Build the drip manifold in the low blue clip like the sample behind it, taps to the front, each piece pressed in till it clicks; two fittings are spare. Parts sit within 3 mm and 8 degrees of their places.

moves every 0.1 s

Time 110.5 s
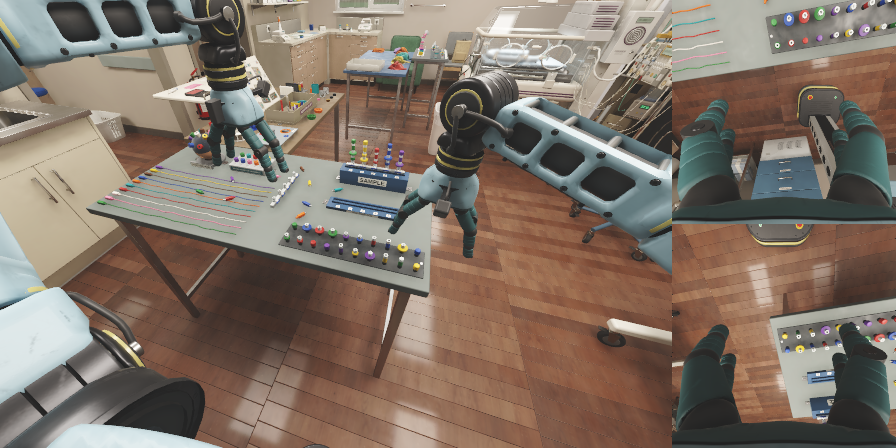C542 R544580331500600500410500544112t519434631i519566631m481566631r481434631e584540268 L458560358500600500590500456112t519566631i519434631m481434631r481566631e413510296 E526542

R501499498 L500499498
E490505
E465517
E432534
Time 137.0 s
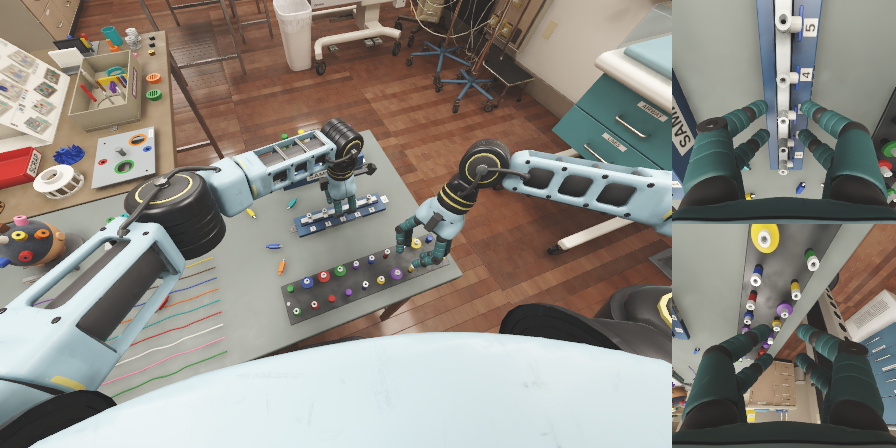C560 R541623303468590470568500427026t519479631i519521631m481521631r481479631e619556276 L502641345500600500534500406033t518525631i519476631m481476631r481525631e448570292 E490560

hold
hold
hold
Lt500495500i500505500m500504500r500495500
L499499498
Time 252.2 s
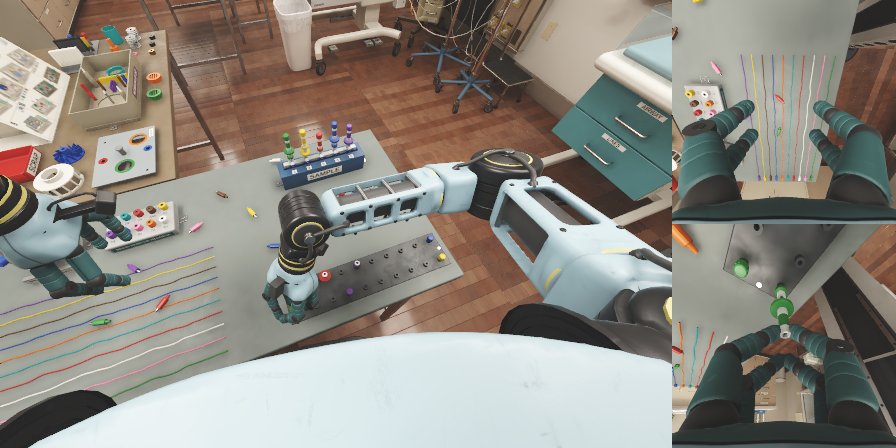C560 R477626274478590461582496443004t519491629i519511632m481505630r481496630e563576311 L414589285500600500535500406061t518538631i519461631m481462631r481538631e373547222 E490560

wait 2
R500501500500500498500
R498502500499500496500
R498504500499500496500
R499505500
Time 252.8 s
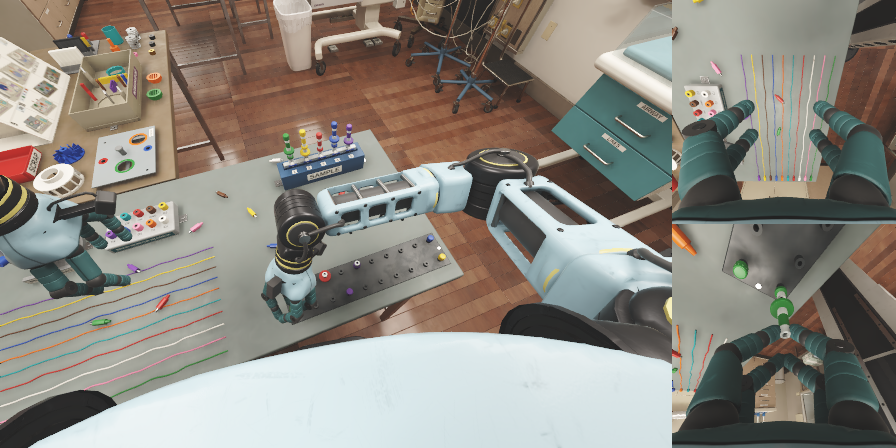C560 R476627274481590461582492444004t519491629i519511632m481505630r481496630e561576311 L414589285500600500535500406061t518538631i519461631m481462631r481538631e373547222 E490560

R501506499
R501507499
R501508499
R501509499
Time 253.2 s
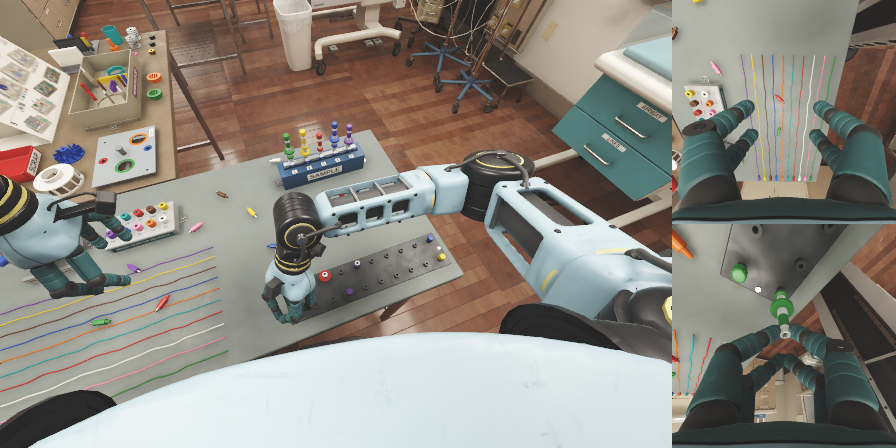C560 R476629274482590461582492443004t519491629i519511632m481505630r481496630e561577311 L414589285500600500535500406061t518538631i519461631m481462631r481538631e373547222 E490560

R501509499
R501509499e499500500
R501511499
R501513499t500525486
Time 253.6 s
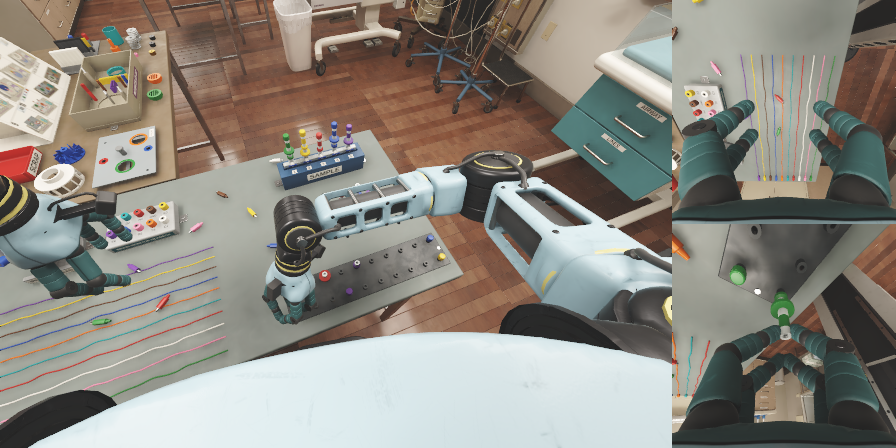C560 R476630275482590461582492444004t518492629i519511632m481505630r481496630e560577311 L414589285500600500535500406061t518538631i519461631m481462631r481538631e373547222 E490560

hold
R501512499
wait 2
R501508499
R501504500
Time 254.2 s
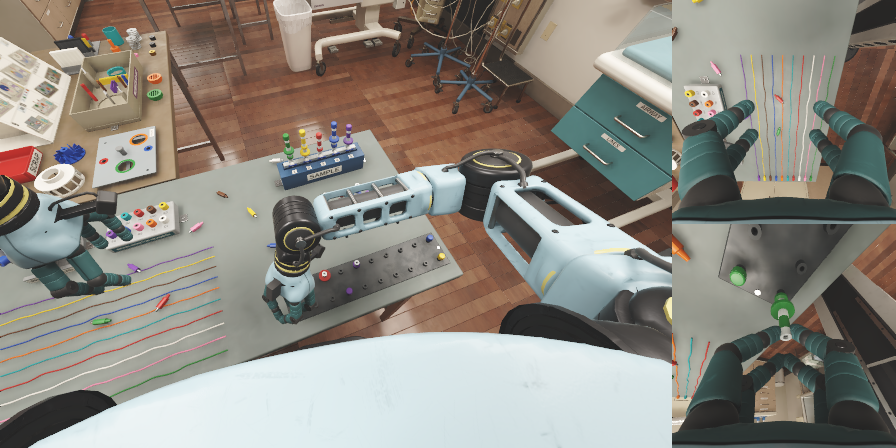C560 R475631275483591461582492443004t518492629i519511632m481505630r481496630e560577311 L414589285500600500535500406061t518538631i519461631m481462631r481538631e373547223 E490560

R501501500
R501499500
hold
R502499499t501525485
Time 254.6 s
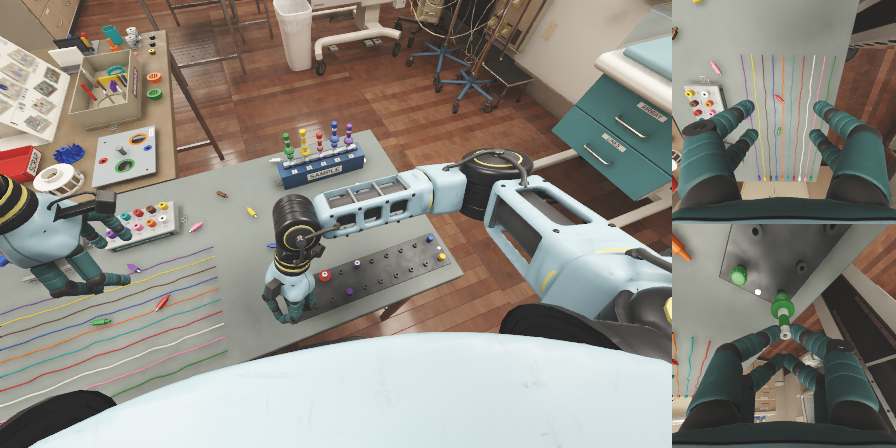C560 R476630275482590461582491443004t518491629i519511632m481505630r481496630e560576311 L414589285500600500535500406061t518538631i519461631m481462631r481538631e373547222 E490560

R502500499
hold
hold
hold
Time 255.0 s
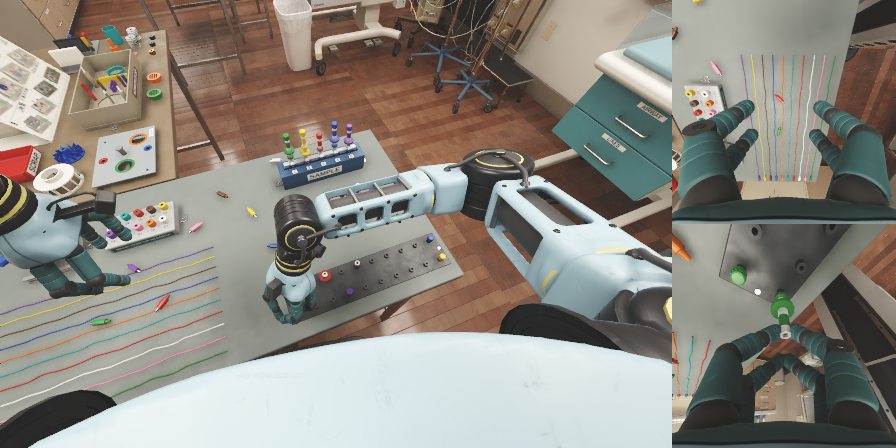C560 R476630274482590461582492444004t519491629i519511632m481505630r481496630e561576311 L414589285500600500535500406061t518538631i519461631m481462631r481538631e373547222 E490560

hold
R501498499
R501494499
R501486499
R501478500
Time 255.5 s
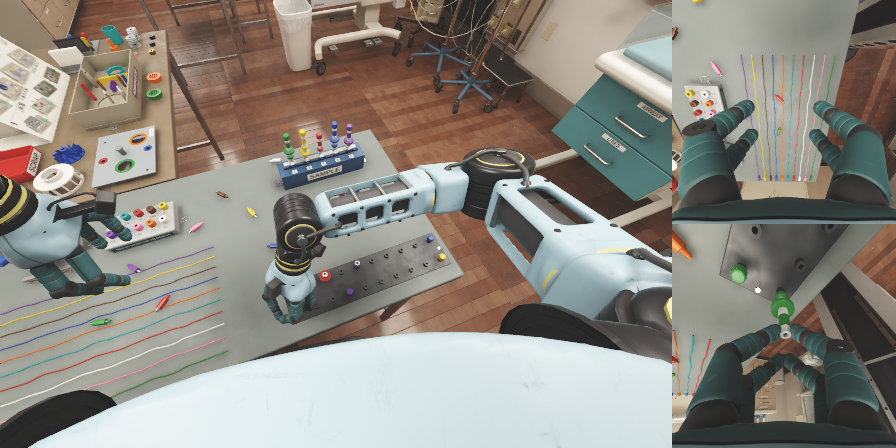C560 R476628274482590461582492444004t519491629i519511632m481505630r481496630e561576311 L414589285500600500535500406061t518538631i519461631m481462631r481538631e373547222 E490560

R502473505500499500500
R504473514500497500500
R507475530500495500500
R510480544500494500500
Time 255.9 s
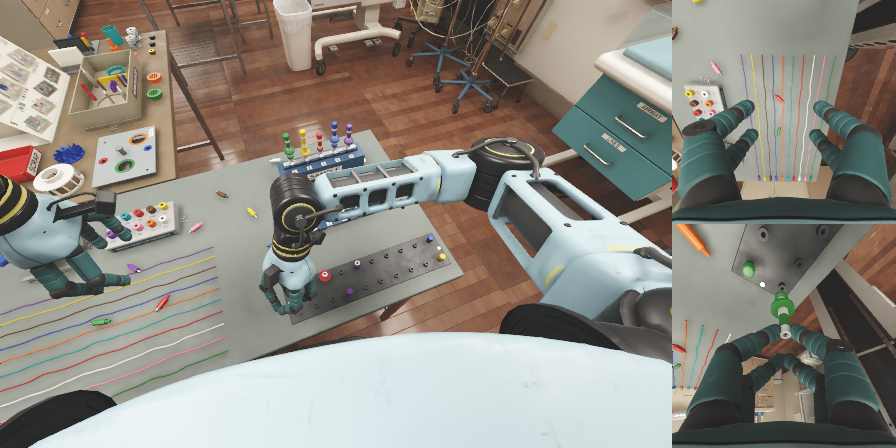C560 R477620278483590460583492446004t519491629i519511632m481505630r481496630e562572313 L414589285500600500535500406061t518538631i519461631m481462631r481538631e373547222 E490560

R512484556500493500500
R512489561500493500500
R511492564500493500500t499526484i501458468
R510495564500494500500i501458468
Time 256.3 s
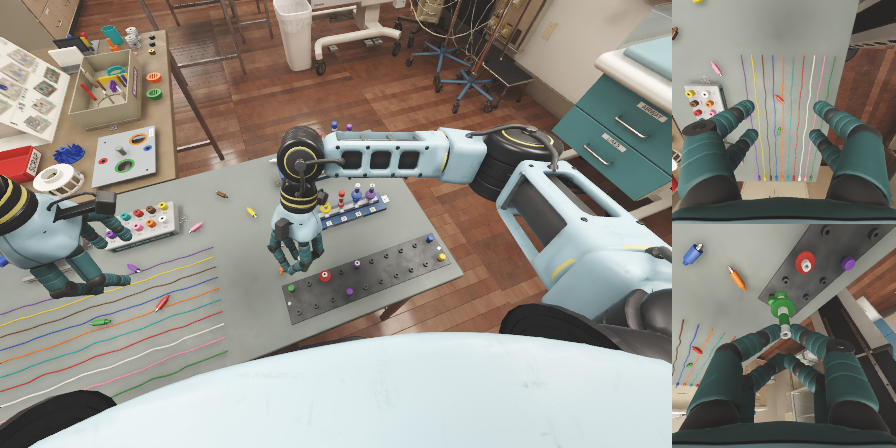C560 R480616297486590459587492452004t519492629i519511632m481505630r481496630e564568314 L414589285500600500535500406061t518538631i519461631m481462631r481538631e373547222 E490560

R509498565500494500500i501458468
R507500565501494500500i501458468
R505503562501494499500i501458468
R502505557501495500500i502458468
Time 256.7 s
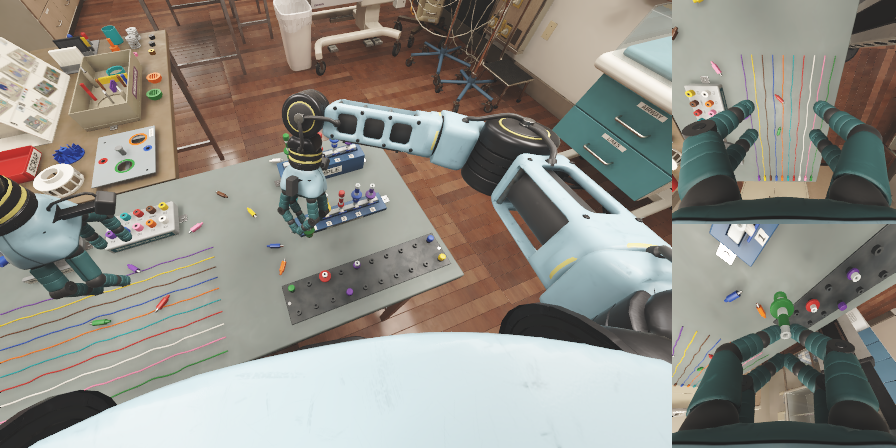C560 R482615318489590457590491458004t518492629i519511632m481505630r481496630e560565314 L414589285500600500535500406061t518538631i519461631m481462631r481538631e373547221 E490560

R500506548501496500500i502458468
R498507539501497500500i502458468
R497508527i502458468
R498508517502498500500i502458468
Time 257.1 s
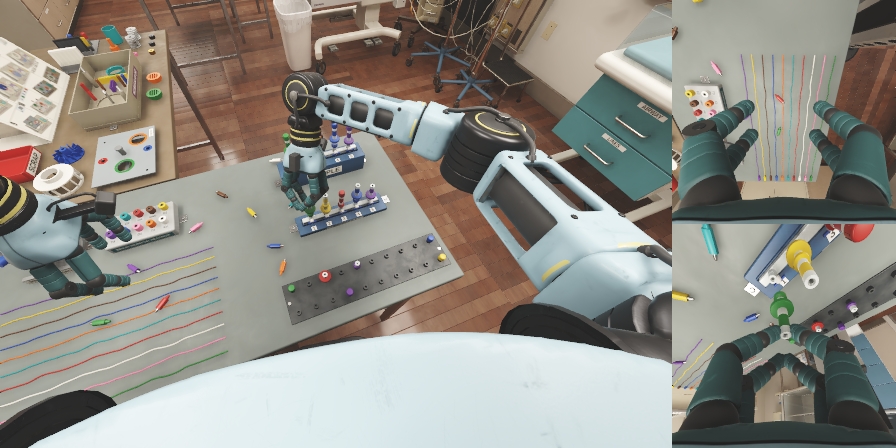C560 R482617332491589456592491462004t518492629i519511632m481505630r481496630e551564314 L414589285500600500535500406061t518538631i519461631m481462631r481538631e373547221 E490560

R499506508i502458468
Ri502458468
Ri502458468
Ri502458468
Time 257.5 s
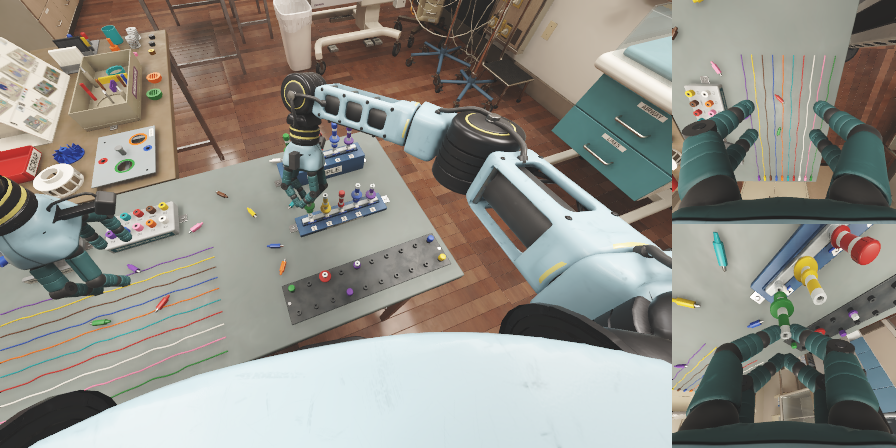C560 R481619335491590458593492463004t518492629i519511632m481505630r481496630e549564314 L414589285500600500535500406061t518538631i519461631m481462631r481538631e373547221 E490560

Ri502458468
Ri502458468
Ri502458468
Ri502458468
Ri502458468
Ri502458468
Ri502458468
Ri502458468
R501501499499500499500i502458468
R500503499i502458468
R500504499498500498500i502458468
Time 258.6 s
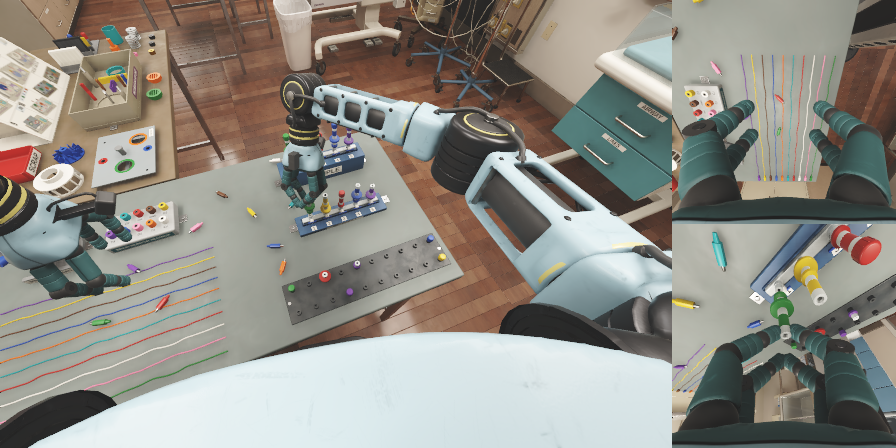C560 R481619335492590457592491463004t518492629i519511632m481505630r481496630e548564314 L414589285500600500535500406061t518538631i519461631m481462631r481538631e373547221 E490560

R500505499499500499500i502458468
R501506498i502458468
R501506499i502458468
R502507499i502458468
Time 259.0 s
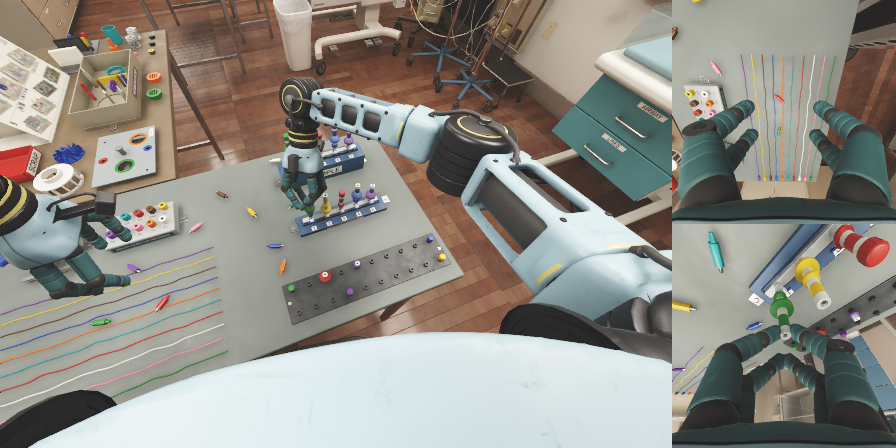C560 R481621335493590456592489463004t518492629i519511632m481505630r481496630e547565314 L414589285500600500535500406061t518538631i519461631m481462631r481538631e373547221 E490560

R502509499i502458468
R501512498i502458468
R501514498t500525485i502458468
R501514499i502458468
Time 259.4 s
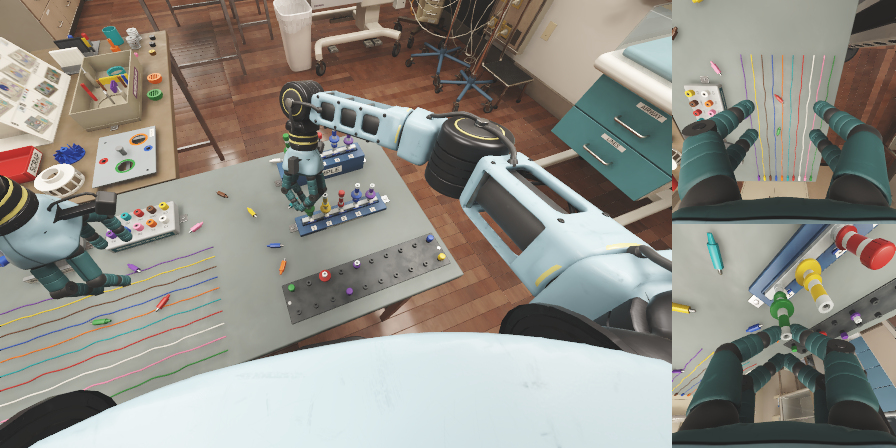C560 R481623335493590457592490463004t518492629i519512632m481505630r481496630e546565314 L414589285500600500535500406061t518538631i519461631m481462631r481538631e373547222 E490560

hold
R502507499
R502502499
R502499499
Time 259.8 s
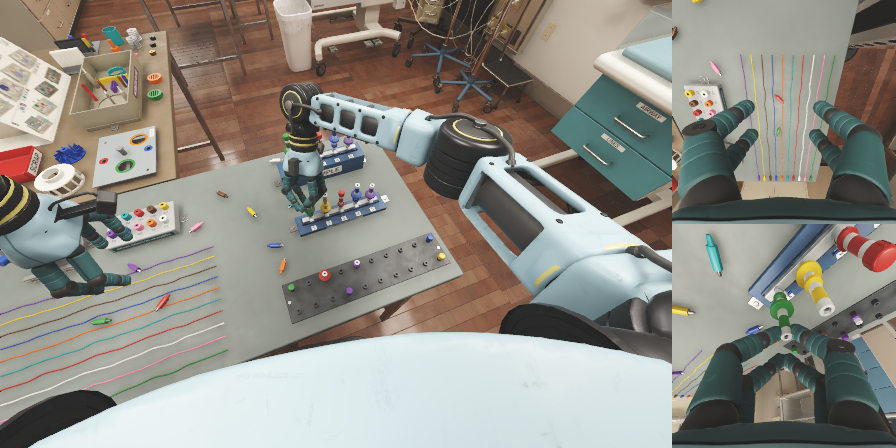C560 R481623335493590457592489463004t517492629i519512632m481505630r481496630e546565314 L414589285500600500535500406061t518538631i519461631m481462631r481538631e373547223 E490560

hold
hold
hold
hold
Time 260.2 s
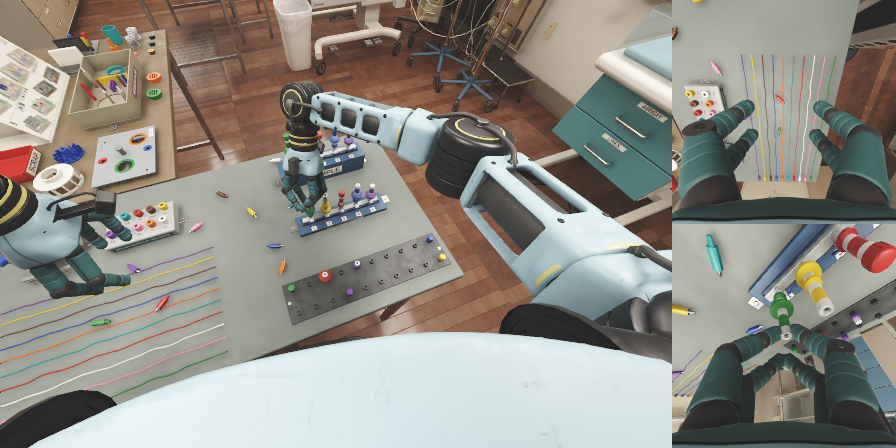C560 R481623335493590456592489463004t518492629i519512632m481505630r481496630e547565314 L414589285500600500535500406061t518538631i519461631m481462631r481538631e373547222 E490560

hold
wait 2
R501499499t501513494i500475487m500480488r500520488
R501498499t500499500i500499500m500501500r500501500
R501496499t500498500i500502500m500502500r500498500
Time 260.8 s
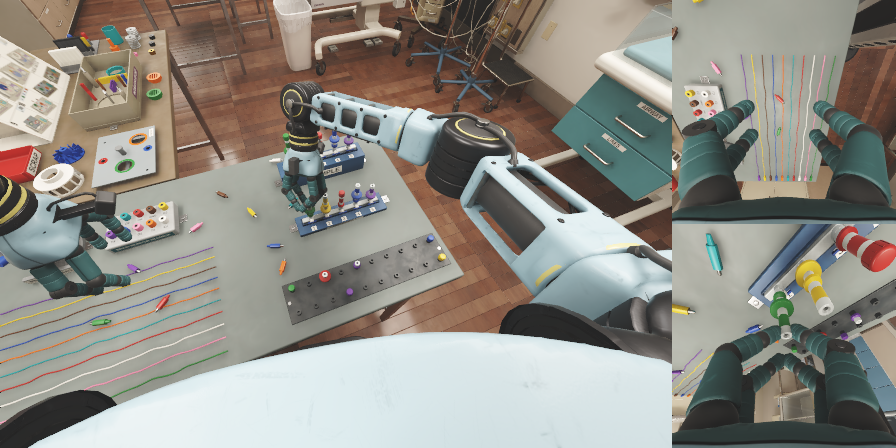C560 R481623335493590456592489463006t518491629i519513632m481506630r481495630e547565314 L414589285500600500535500406061t518538631i519461631m481462631r481538631e373547222 E490560

R501493499t500496500i500504500m500503500r500496500
R502487498t500490501i500509499m500512500r500487500
R504482494500500501500t500488501m500512500r500487500
R510482482t500493501i500505499
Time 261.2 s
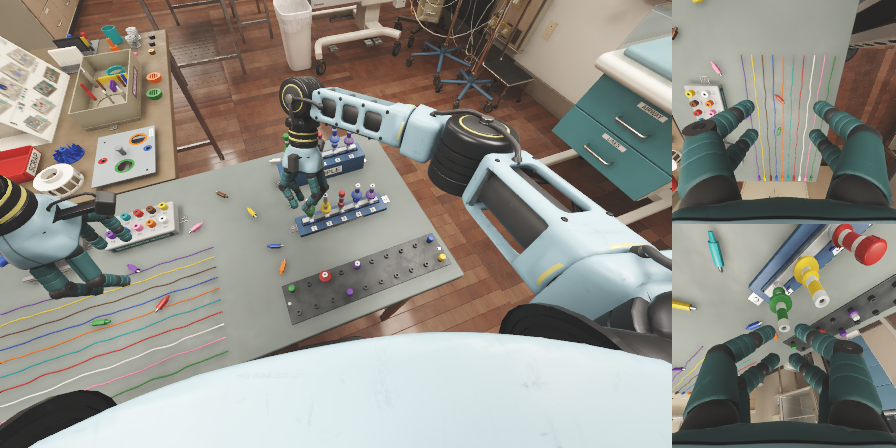C560 R481620334493590456592490463023t518481630i519520632m481515631r481485631e548564314 L414589285500600500535500406061t518538631i519461631m481462631r481538631e373547221 E490560

R517486468501500502500i500501499m500505500
R525493455501500503500r500497500
R530499446501500503500t501500501
R532505441500500503500
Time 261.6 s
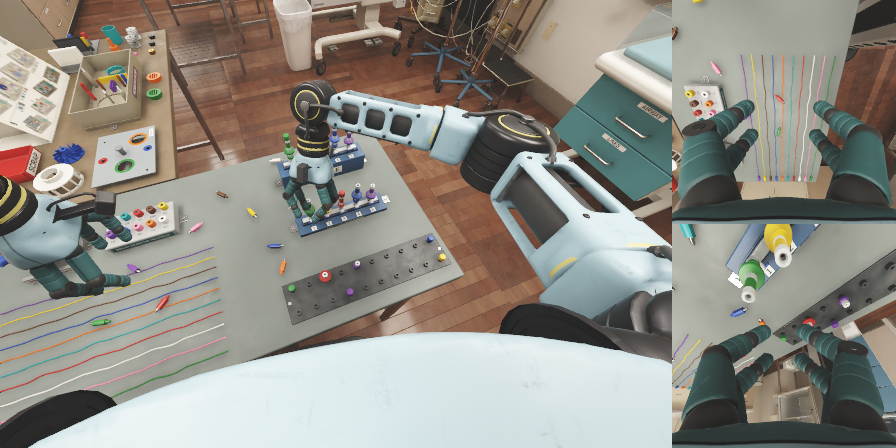C560 R487617323490590458593493463026t518479631i519521631m481520631r481479631e563565314 L414589285501600500535500406061t518538631i519461631m481462631r481538631e373547221 E490560

R532510440500500503500
R532514440499500503500
R531518441
R531523442499500502500
